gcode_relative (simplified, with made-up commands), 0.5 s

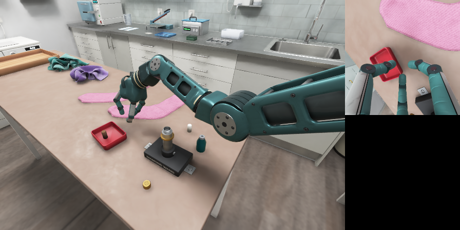R 709 -133 80, 32 11 -94, -91 -23 -34, 32, tips 0 -26 153, 20 12 152, -21 12 152. Base. Camera 295 227 460, 41 -69 -60, -86 -51 -2

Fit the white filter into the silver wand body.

G91 G1 X-56.2 Y-89.3 Z2.1 A-5.6 B15.2 C-7.3 S31.9
